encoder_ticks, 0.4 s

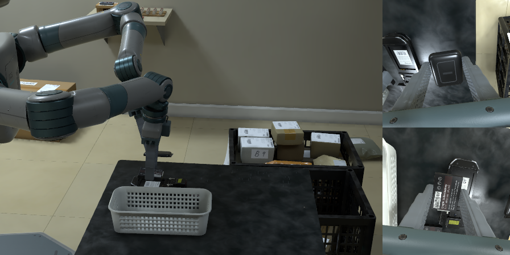R joints 111 56 -109 109 -74 84 -119, 546 -319 76, -7 8 -99, 19 98 7, 47. L joints 106 6 -103 105 83 -60 93, 554 -159 66, 25 -31 -92, 20 94 -26, 57. Torso joints 512. Camera 511 -1777 840, 9 91 -40, 100 -10 1
3309,2685,805,3287,1209,3000,689,47,3249,2113,874,3241,2996,1369,3109,57,512

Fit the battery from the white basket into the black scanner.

3273,2646,811,3287,1208,2961,746,37,3249,2113,875,3241,2995,1369,3110,47,512
